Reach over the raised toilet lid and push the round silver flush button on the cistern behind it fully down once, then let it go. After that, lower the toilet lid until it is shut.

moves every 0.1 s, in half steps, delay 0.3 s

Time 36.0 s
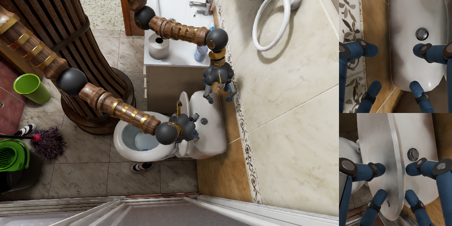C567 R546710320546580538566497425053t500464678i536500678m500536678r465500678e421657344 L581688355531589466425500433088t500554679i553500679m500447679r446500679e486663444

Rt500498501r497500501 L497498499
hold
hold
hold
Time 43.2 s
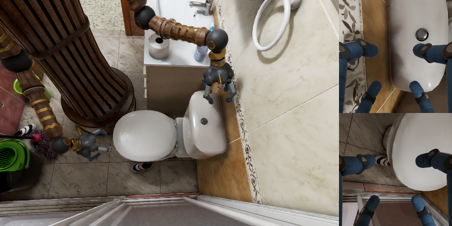C567 R426775308539590521588471462099t500441679i559500679m500559679r441500679e350675378 L580688354531589466425501433088t500554679i553500679m500447679r446500679e486663444

hold
hold
hold
hold
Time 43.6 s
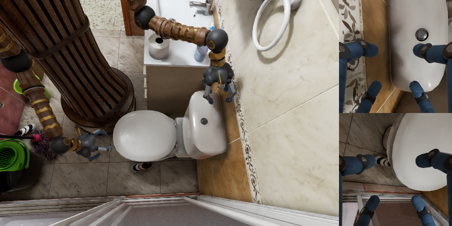C567 R426775308539590521588471462099t500441679i559500679m500559679r441500679e350675378 L580688354531589466425501433088t500554679i553500679m500447679r446500679e486663444

hold
hold
hold
hold
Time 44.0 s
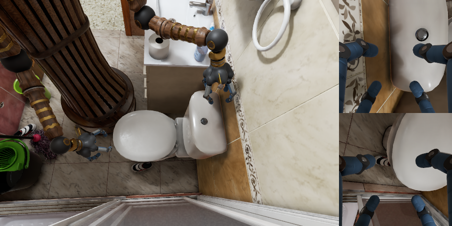C567 R426775308539590521588471462099t500441679i559500679m500559679r441500679e350675378 L580688354531589466425501433088t500554679i553500679m500447679r446500679e486663444

hold
hold
hold
hold
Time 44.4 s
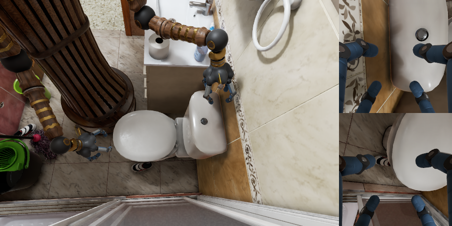C567 R426775308539590521588471462099t500441679i559500679m500559679r441500679e350675378 L580688354531589466425501433088t500554679i553500679m500447679r446500679e486663444

done
